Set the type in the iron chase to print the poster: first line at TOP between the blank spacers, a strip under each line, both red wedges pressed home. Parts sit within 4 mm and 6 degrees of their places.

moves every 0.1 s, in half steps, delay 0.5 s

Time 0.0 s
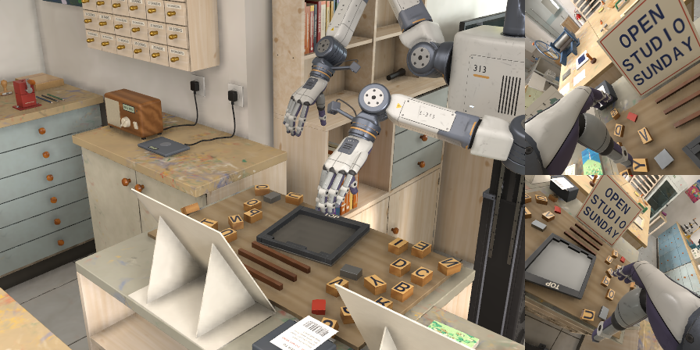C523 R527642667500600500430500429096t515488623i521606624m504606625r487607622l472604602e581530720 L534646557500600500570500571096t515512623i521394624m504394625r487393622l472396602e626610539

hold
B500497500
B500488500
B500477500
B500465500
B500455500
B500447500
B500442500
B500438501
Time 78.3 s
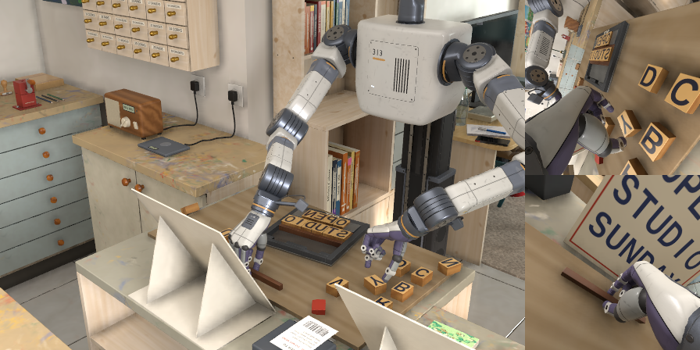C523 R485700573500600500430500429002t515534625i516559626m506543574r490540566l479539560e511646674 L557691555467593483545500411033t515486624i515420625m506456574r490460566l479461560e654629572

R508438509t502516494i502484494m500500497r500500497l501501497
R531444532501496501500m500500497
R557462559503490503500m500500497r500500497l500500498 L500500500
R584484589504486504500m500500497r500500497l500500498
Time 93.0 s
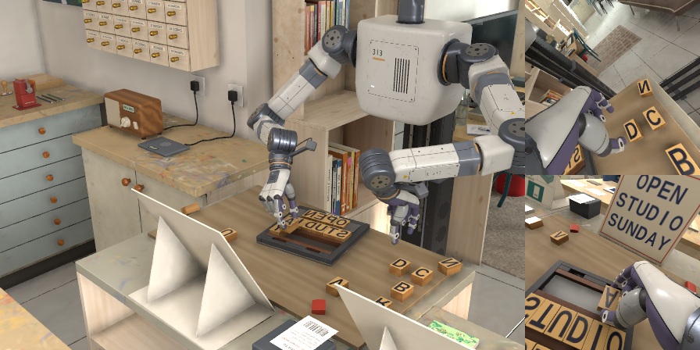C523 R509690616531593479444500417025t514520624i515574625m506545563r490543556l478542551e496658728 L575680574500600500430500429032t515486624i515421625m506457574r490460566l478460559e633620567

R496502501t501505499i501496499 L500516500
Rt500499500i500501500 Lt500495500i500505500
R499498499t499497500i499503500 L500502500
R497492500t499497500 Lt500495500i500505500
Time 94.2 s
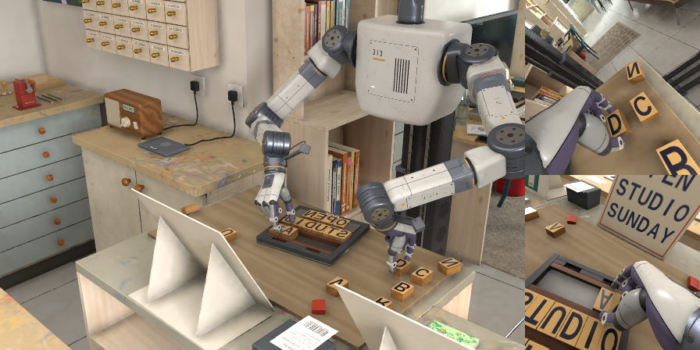C523 R505691618534593485443507418031t514515624i514578625m506544564r490543557l478541551e493655730 L575698574500600500430500429026t515482624i515425625m506457574r490460565l478460559e630624568

R370500587507516513500r500500502e484446563 L454480528500428500500i502517496m500500497l500500498
R369498586507516513500l501500502 L446494533501412499500m500500497r500499497l500499498
R373500584505516511500r500499501 L441500537501404499500e523510503
R380502580507514510500r500499501 L441500537500404500500m500500497l500499498e533506502
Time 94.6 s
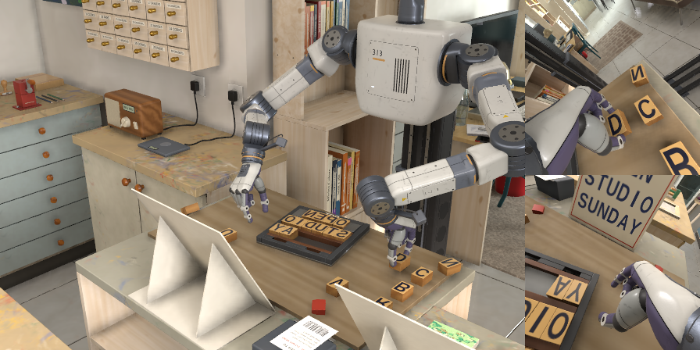C523 R481690634526595484435505424033t515514624i515580625m506544572r490541563l478540557e488647745 L574691575499600500434500425024t515481624i515426625m506457570r490460561l479460556e631622567

R404504565506512509500 L440500536499402501500e537506503
R434506544504508507500 L440500536500400503500m500499498r500499499l500499498e537506503
R467506521 L441500537501402501500
R487502507501502501500 L441500537501404501500
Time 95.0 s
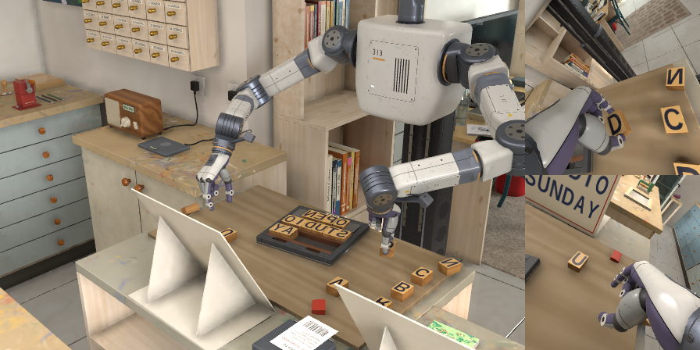C523 R455690652516598486427502432033t515514624i515580625m506544574r490541565l479539559e486637757 L565687580500600500480500402024t515481624i515426625m506456566r490460558l479460553e634623568

L444502535499410501500r499499499
L449500533499416501500
L451500533500420503500e496528510
L450500535500420503500e487566527
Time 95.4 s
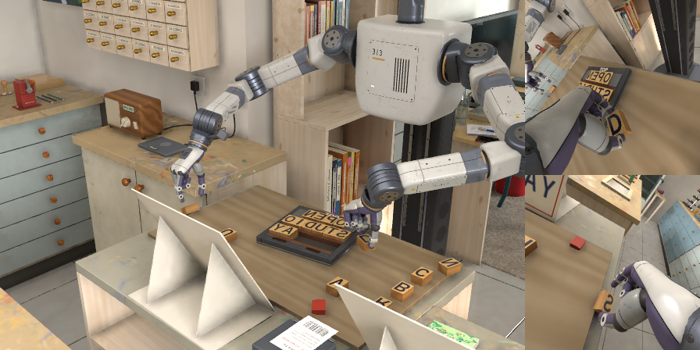C523 R437691664510599488422501438033t515514624i515580625m506544574r490540566l479539560e485633760 L553687588501600500546499411025t515481624i515426625m506456563r490459557l478459551e640624568

L447500535499416501500e474594542
L443498533499410501500e450594549
L442500535499404501500
L437500536499400501500
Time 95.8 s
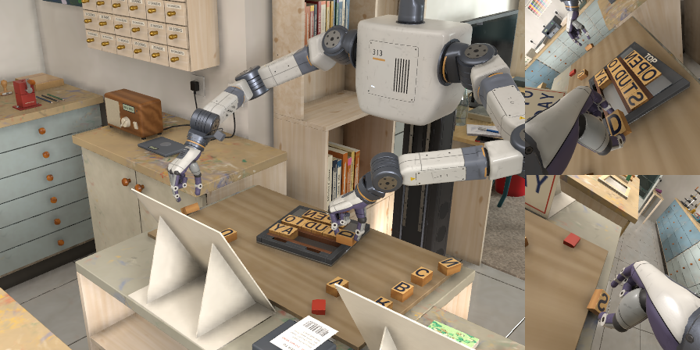C523 R437691664510599489422501438033t515514624i515580625m506544574r490540566l479539560e485633760 L542687594501600500588499453025t515481624i515426625m506456563r490458556l478458551e641626569

L439498537497402500500
L443500536497408500500
L451502530499420499500
L466506522499442499500e424522554
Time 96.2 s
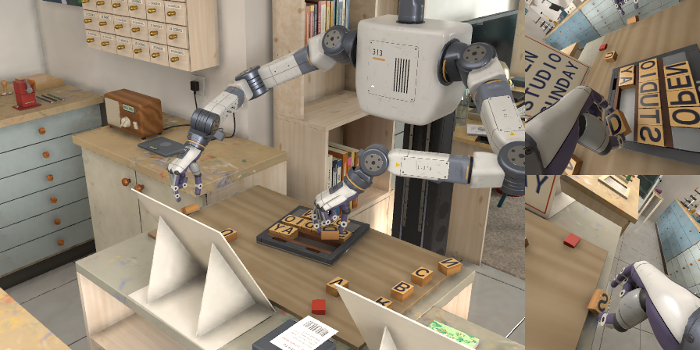C523 R437691664510599489422501438033t515514624i515580625m506544574r490540566l479539560e485633760 L532687601501600501599499510025t515481624i515426625m506456563r490458556l478458551e632644578

L480508514499466499500
L494506506499486499500
hold
hold
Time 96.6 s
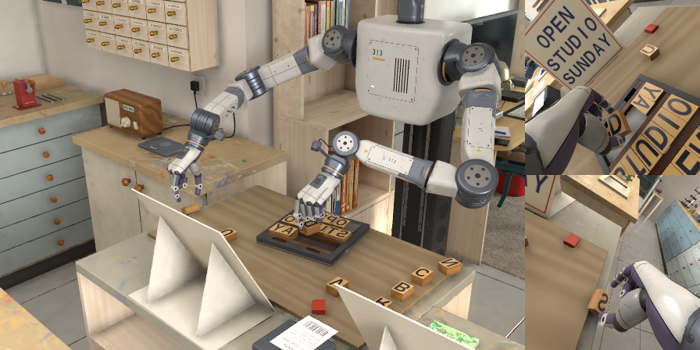C523 R437691664510599489422501438033t515514624i515580625m506544574r490540566l479539560e485633760 L520687608499600501573500568025t515481624i515426625m506456563r490458556l478458551e611656592

L500500500
hold
hold
hold
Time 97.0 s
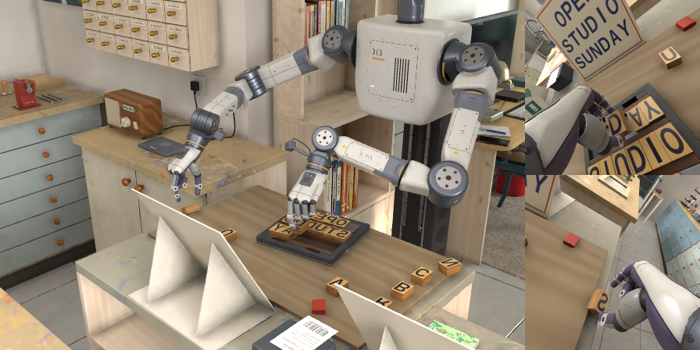C523 R437691664510599489422501438033t515514624i515580625m506544574r490540566l479539560e485633760 L517688611500600501557499582025t515481624i515426625m506456563r490458556l478458551e605657596

R501506499 L499504499499500501500
R501514499 L499510499499502501500
R501530499497500500500 L499518499500502500500
R501540499 L499524499503502497500
R501536499 L497526497506500494500
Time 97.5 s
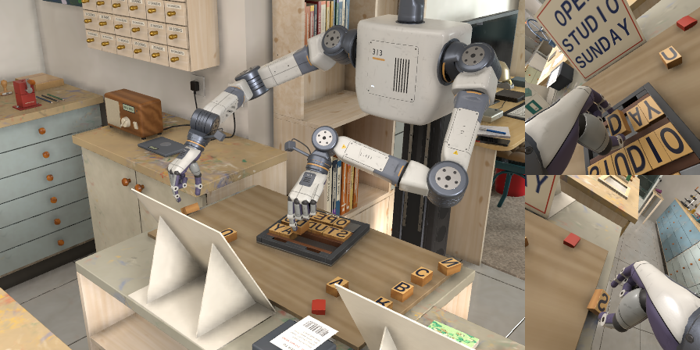C523 R437691664510599489422501438033t515514624i515580625m506544574r490540566l479539560e485633760 L517688611500600501557499582025t515481624i515426625m506456563r490458556l478458551e605657596

R501524499t500505500i500495500 L496524499509500494500
R500510500 L494514500
R500506500t500505500i500495500 L494506503t501487498i502513498r500499500
Rt500504500i500495500 L496502501t500496499i500504499
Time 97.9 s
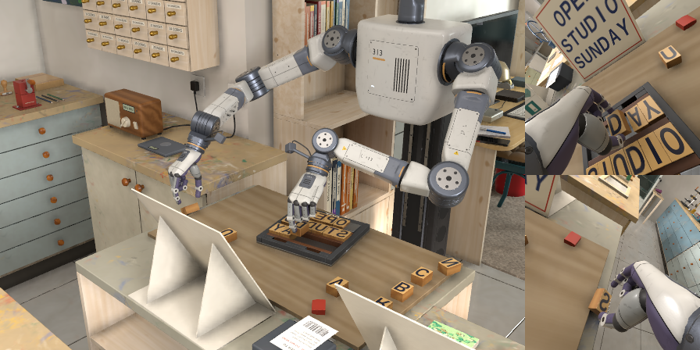C523 R437695664510599488422500438033t515514624i515580625m506544574r490540566l479539560e486635759 L516691611500600500558500582025t515481624i515426625m506456563r490458556l478458551e606658597

Rt500503500i500496500 Lt500501500i500499500r500501500
R500498500t501509498i501490498m500500498r500501498l500500498 L497496500t500503500i500497500r500501500
R500490500500498500500t501516497i502484497m500500497r500500497 L499490499500502500500
R506466497501492501500t501517497i502484497m500500497r500500497l501500497 L504480499500506500500
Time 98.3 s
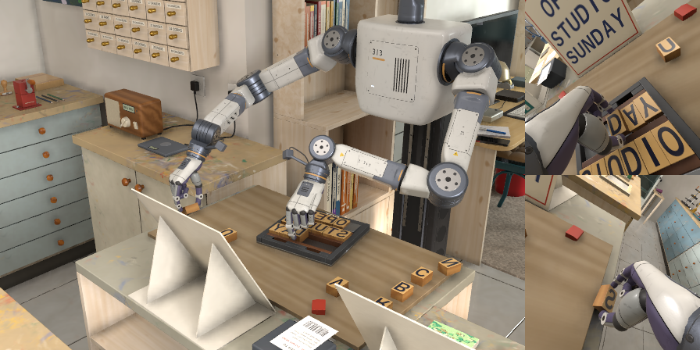C523 R437700663510599487422500438027t515517624i515576625m506544574r490540566l479539560e487637758 L516695611503600505558495582025t515481624i515426625m506456563r490458556l478458551e605658598

R517442489503482503500t501518496i502483496m500500497r500500497 L514474495500514500500t500503500i500497500m500501503r500501502l500501501
R546434467506456506500m500500497r500500497l501500498 L533478488500536500500m500500506r500502503l501503503
R577444447508426509500t501518497m500500497r500500497l500500498 L553490477500558500500m500501507r500501506l501502505e581474438
R600464431507402513500m500500497r500500497l500500498 L571498470500578500500m500500506e614458422
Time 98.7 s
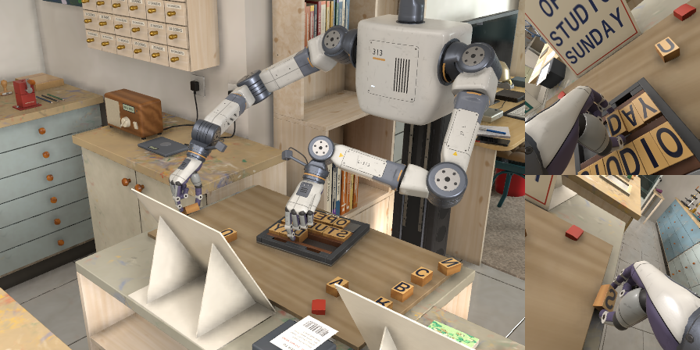C523 R437700663510599488422500438025t515518624i515574625m506544573r490541565l479539559e487637758 L515695611503600504558495581029t515483624i515424625m506456563r490458556l478458551e605658598

R613486424507390516500 L581502466499592501500m500500505r500500503l500500502e628442423
R620498420503382517500m500500497r500501497l500501498 L588500464499600501500r500500502l500500502
R617500422498382518500 L588500464501600501500m500500502r500500502
R613500427494388517500m500500497l500501498 L585500467501596501500r500500502
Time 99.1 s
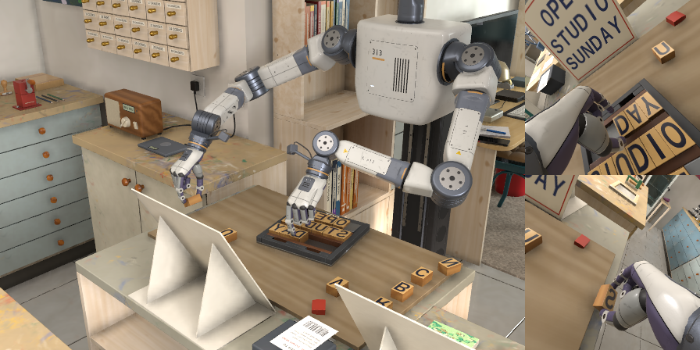C523 R443689659509599492436500423024t515519624i516574625m506544569r490540561l479539556e484632758 L519690609504600503571495570032t515486624i515421625m506456567r490460559l478460553e614655590

R606500434494394514500 L578500469501590501500m500500501r500500502l500500502e570404457
R600500436493400513500t502518496m500501498r499501499l500501499 L574500470501586501500r500500502e547402462
R596500438489402511500 L571498464503582500500e534426475
R594502439487402510500 L571500467503582500500l501500501
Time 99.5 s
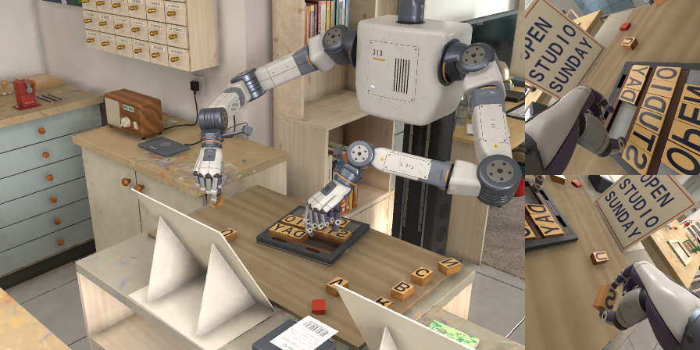C523 R465686645500600500507500400025t515519624i516573625m506544565r491541558l479540553e481635745 L535691602505600499599495515033t515487624i515421625m506456573r490460563l478461557e638642576

R598500438484398507500r500501499l500501499 L577500467503588500500
R604500432484392504500 L581500469503594500500
R607500427483388503500 L584500466503598500500
R609500425482386498500 L585500464503600500500
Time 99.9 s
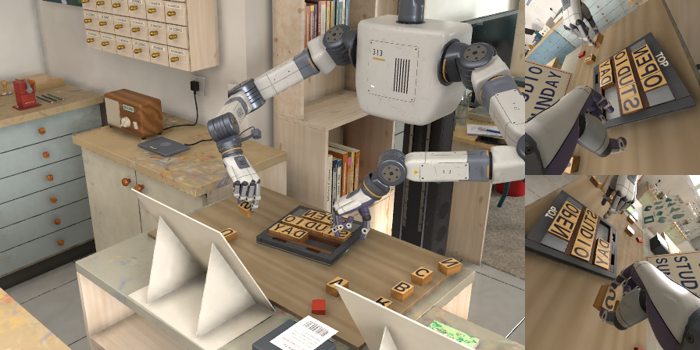C523 R486686631492599492572500430025t515519624i516573625m506544563r490541557l478541552e481639727 L551691596503600497589496455033t515487624i515421625m506456574r490460566l478461559e650625569

R607500424483384494500 L588500462503600497500e489488494
R603502428485390493500 L590500463501600496500e489488494
R587506438487408493500 L590500463501602496500e492486494
R563512456493434493500e579460401 L588502464501602496500e499486496
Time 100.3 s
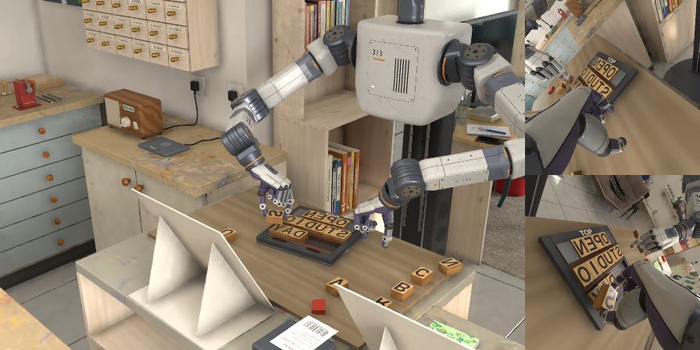C523 R506686617499597478600500496025t515519624i516574625m506545562r490542556l478542551e487641701 L566690590501600496547497412033t515487624i515421625m506456574r490460566l479461559e653622569

R533514476496462496500e549468441 L585500464500600497500
R510512490e519482476 L580500467500594497500
L565502473501578496500
R499502501 L550504479500560494500
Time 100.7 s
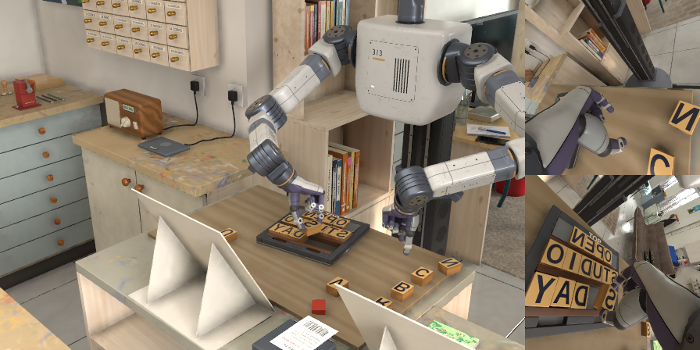C523 R528686602523594475574500567025t515519624i516574625m506545562r490542556l478542551e503635672 L584690582499600498480498402033t515487624i515421625m506456574r490460566l479461559e652620568

L528504486499536496500
L514502492499516499500
hold
hold
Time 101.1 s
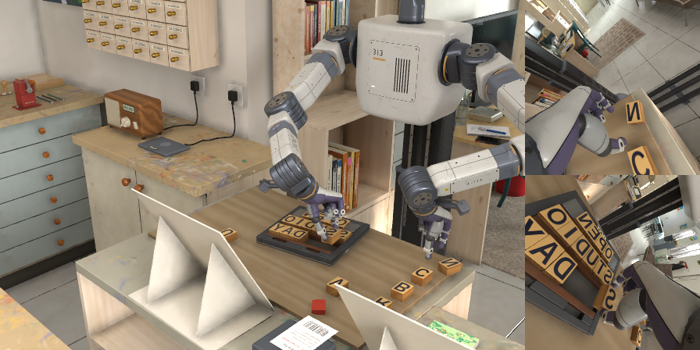C523 R535689597530593479557500582025t515519624i516574625m506545562r490542556l478542551e509630664 L600691575498600500424498435033t515487624i515421625m506456574r490460566l479461559e655617568

hold
R501504501501500499500 L500506503
R501508501503500500500 L499514504
R501518501503500500500e504496496 L499526504501500499500
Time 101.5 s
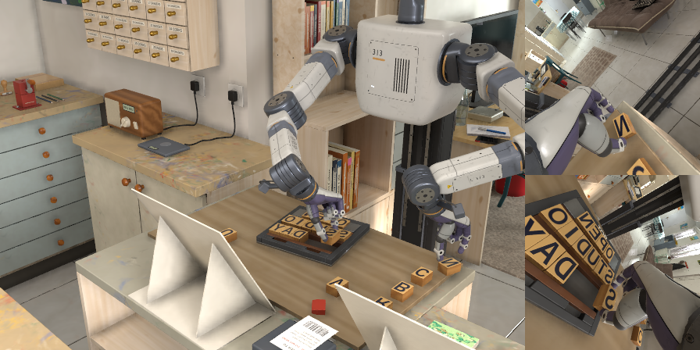C523 R535689598530593478557501582025t515519624i516574625m506545562r490542556l478542551e509630664 L605691573500600500412499453033t515487624i515421625m506456574r490460566l479461559e657616568

R500526503e503494494 L499534504
R500528500e509496492 L500530503
R503524497e513500490 L501518501t500495500i500505500
R504514496 L500508500
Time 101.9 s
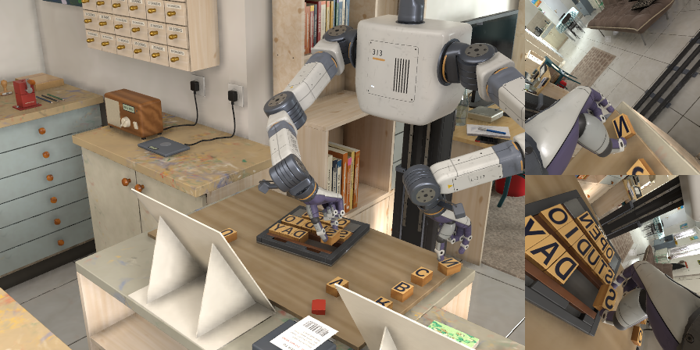C523 R535689598531593479557500582025t515519624i516574625m506545562r490542556l478542551e510631664 L605692573500600499412499453033t515487624i515421625m506456574r490460566l479461559e656617569

R504508496t501513498i501487498 Lt500495500i500505500
Rt500504499i500495499 Lt500496500i500505500
R499502499t500499500i500501500 Li501503500
R499498499t500497500i500503500 L500498500t501490499i501510499m500500498r500499498l500500498
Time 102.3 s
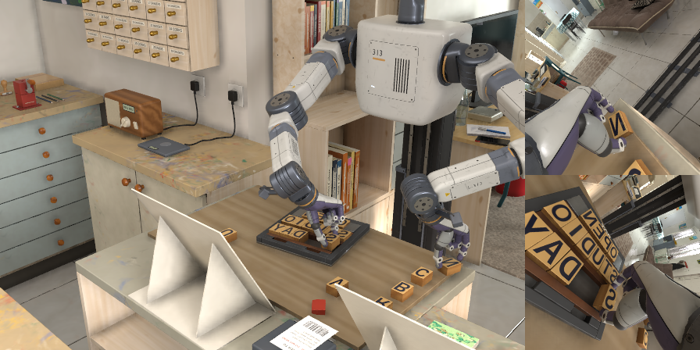C523 R535694598531593480557499582025t515519624i516574625m506545562r490542556l478542551e511630662 L605697574500600500412500453033t515486624i515421625m506456574r490460566l479461559e654619569

R499492499501502501500t500497500 L500492500500498500500t501484497i502516497m500500497r500500497
R493480501501510501500e473484510 L497470500t501483496i502517496m500500497r500500497l501500497
R484472507501522501500t500496500i500502500m500499502r500499502l500499501e450484526 L494448503500494500500t501481496i502518496m500500497r500500497
R464478515504552504500t500497500i500502500m500499506r500499504l500499502e423498561 L484448507500480500500m500500497r500500497l501499498
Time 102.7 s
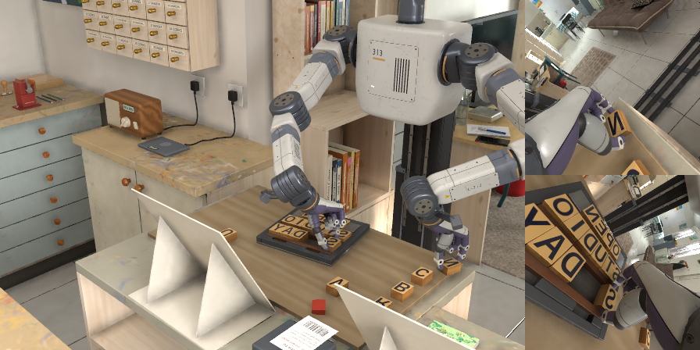C523 R535695597531593480557499582026t515519624i515575625m506545562r490542556l478542551e512630661 L605698574500600500412500453027t515483625i515425625m506456574r490460566l479461559e654619569

R445490520507582504500t500498500i500502500r500497505l501498505e408516592 L472462511500464500500m500500497r500500497l500500498
R429498524510604504500m500500506r500499506l501499503e404518616 L455480516500446500500m500500497r500500497l500500498
R422500526511614503500i500501500m500500506l501498505e412514622 L443492522500432500500
R420500524513618502500m500500505r500501503l500499504e426506619 L437500525500422500500m500500497r500499497l500499498
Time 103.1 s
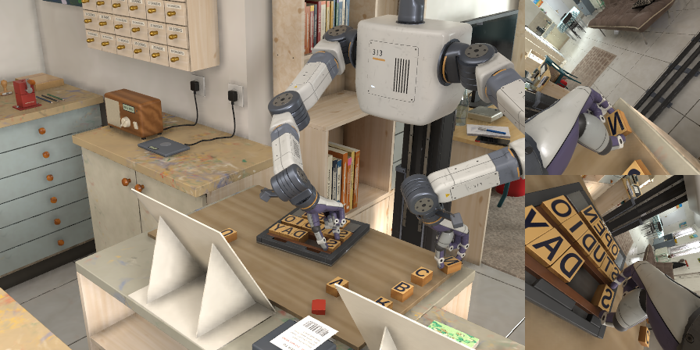C523 R535693597529593479561499580030t515516624i515577625m506545562r490542556l478542551e507628664 L605694574500600500412500452025t515481624i515427625m506456571r490460563l479461557e655617568

R422498523513620499500r500500502l500499504e440498611 L437500525500418500500
R423500522513618496500r500500502e450488601 L437500525500418500500t502481496m500500497l500499498
R425500520511614495500m500500501r500500502 L440500525500420500500
R426500519510608493500 L442502523500424500500m500499498r500499499l500499499
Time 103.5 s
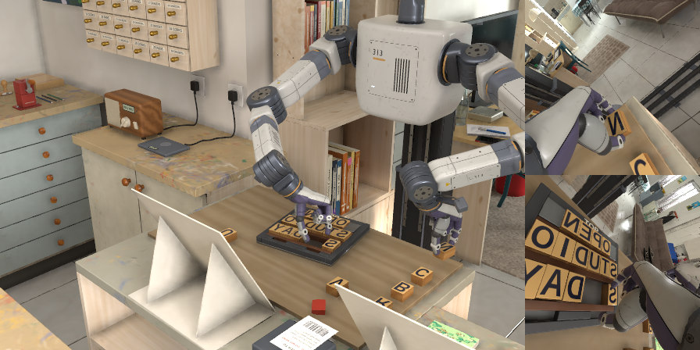C523 R523691601510596473594499533033t515513624i515579625m506544570r490540562l478540555e489630684 L598688577500600500429500429025t515481624i515427625m507456567r490460560l479461554e654617568

R429500519509604492500e481490561 L443502522500426503500
R430500517507604490500e499524557 L443502522500428503500
R425500517504608490500e516558554 L442500523499424501500r499499499
R419500520503614489500e521560544 L440500525499420501500
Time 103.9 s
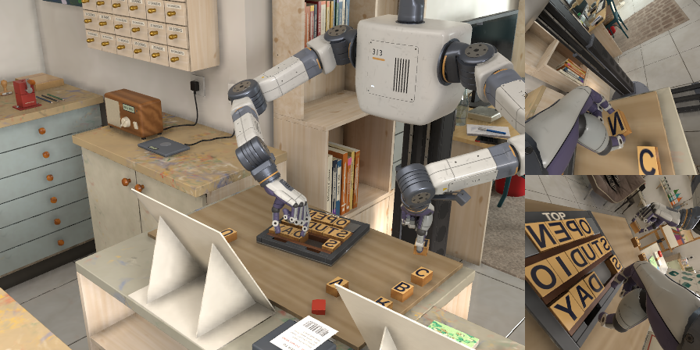C523 R506691606491598482589499454033t515513624i515580625m506544574r490540565l478539559e479628704 L586688582501600500477500403025t515481624i515427625m507456564r490459557l479459552e653620568

R413500523502620487500 L436500526499418501500
R415500521499618487500 L436500526499418501500e506496500
R422502520496608490500 L437502525500420503500
R436502517496590493500 L440500525500424503500
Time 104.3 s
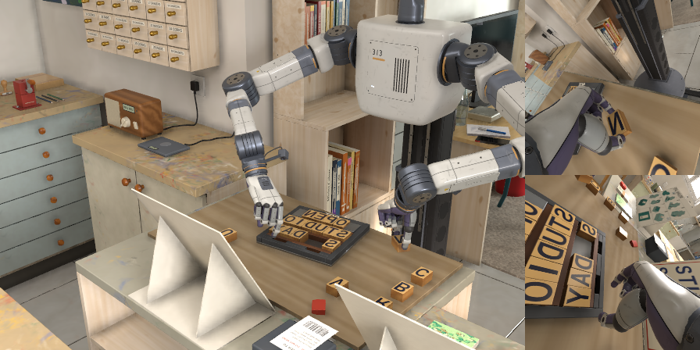C523 R492691610489599495536500407033t515513624i515580625m506544574r490540566l478539560e478632716 L574688586501600500528500404025t515481624i515427625m507455563r490458557l478459551e655621569

R456504512499562496500 L442500526499424501500e486542511
R474504508500536497500 L439500526499424501500e477566519
R487504504501518499500 L437502525499420501500e461576524
L435500525499416501500
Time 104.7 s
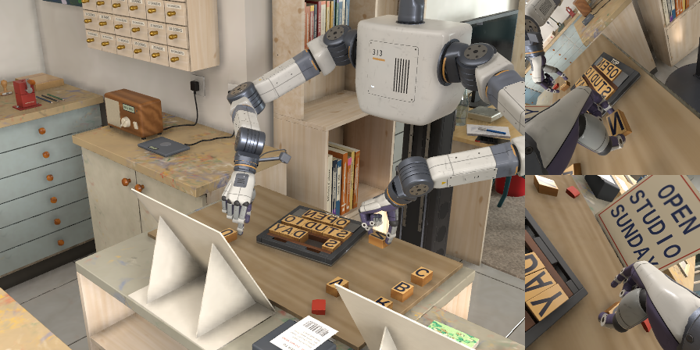C523 R475691615497600501459500409033t515513624i515580625m506544574r490540566l478539560e482639719 L562688591502600500575499434025t515481624i515427625m507455563r490458556l478459551e656621569

L433498526497414500500
L433498526497414500500
L433500526496416501500
L435500525497418500500
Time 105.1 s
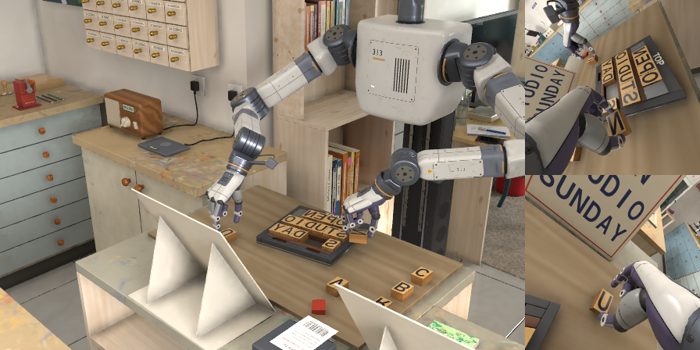C523 R467691617500600500428500431033t515513624i515580625m506544574r490540566l478539560e483642718 L550688596501600501598499481025t515481624i515427625m507455563r490458556l478459551e651631572

L442500523497424500500
L450502521497434500500e400528544
L466506514497454500500e427510529
L480508508499472499500e456504518
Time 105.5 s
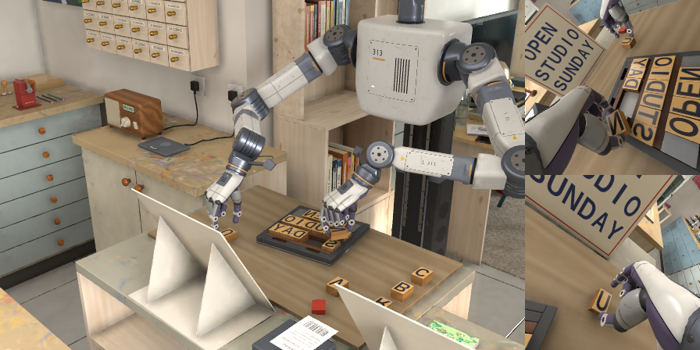C523 R467692617501600500426501432033t515513624i515580625m506544574r490540566l478539560e483642718 L536688601501600501593499538025t515481624i515427625m507455563r490458556l478459551e633646579

L493508504499488499500
hold
hold
L500500500500500500500
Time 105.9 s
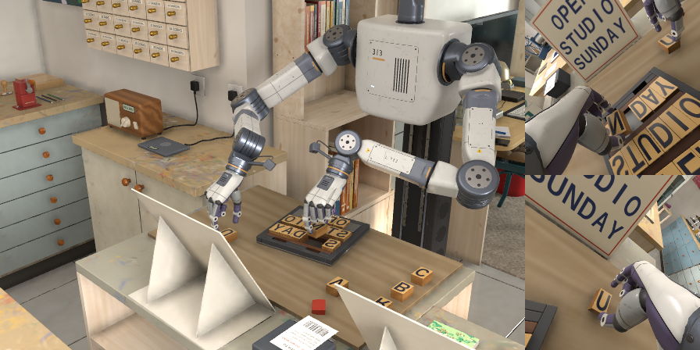C523 R467692617501600500426501432033t515513624i515580625m506544574r490540566l478539560e483642718 L525688606500600500564500577025t515481624i515427625m507455563r490458556l478459551e614653589

R500500500
hold
hold
R501504501499500501500 L500502497
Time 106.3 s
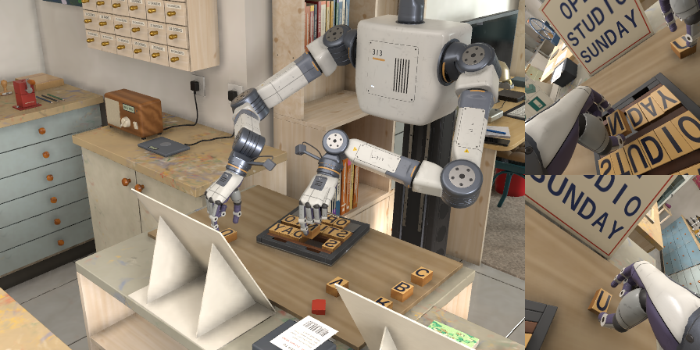C523 R467692617501600500426501432033t515513624i515580625m506544574r490540566l478539560e483642718 L523689606500600500557500582025t515481624i515427625m507455563r490458556l478459551e612654590

R501512501 L499504496
R501524501 L499514496503500500500
R501532501 L497520497504502499500
R501528501 L497524497507502496500
R500518500t500505500i500495500 L496522499507500496500
L493516501506500497500
R500504500t500505500i500495500 L491506503t501486497i501514497
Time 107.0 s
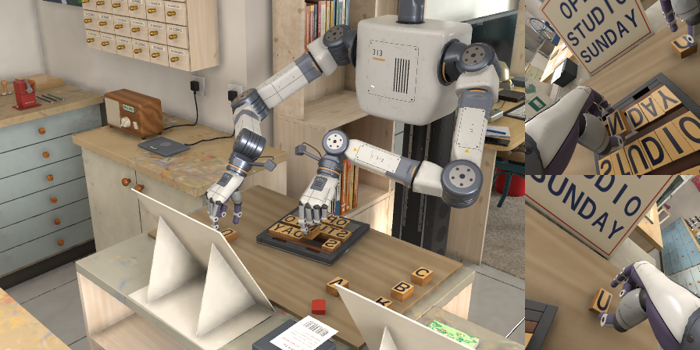C523 R467693617500600500426500432033t515513624i515580625m506544574r490540566l478539560e484643718 L523690606500600500557500582025t515481624i515427625m507455563r490458556l478459551e612654590

R500502500t500504500i500495500 L494502500t500495499i500505499
Rt500502500i500497500 L499500499t500501500i500499500
R500498500t501509499i501491499m500500498r500500498l501500498 L500496500t501503500i501497500
R500492500t501516497i502484496m500500497r500500497 L500490497i501497500
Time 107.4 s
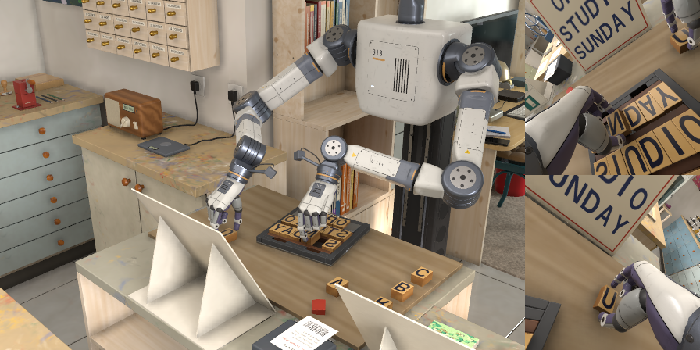C523 R467698617500600500427500432030t515515624i515577625m506544574r490540566l478539560e485645718 L523695606503600504557495582025t515481624i515427625m507455563r490458556l478459551e612655591

R503468500500494500500t501517497i502483496m500500497l501500497 L500480486501496501500
R510446499500482503500t501518496i502482496m500500497r500500497e482472507 L503472469503492506500t500501500i500498500m500501502r500501502l500501502
R530444493501454504500t501519496m500500497r500500497l501500497e476464512 L507480429507486516500m500501506r500501504
R551456487504424504500m500500497r500500497e474460514 L510492387511478523500m500502507l501502505
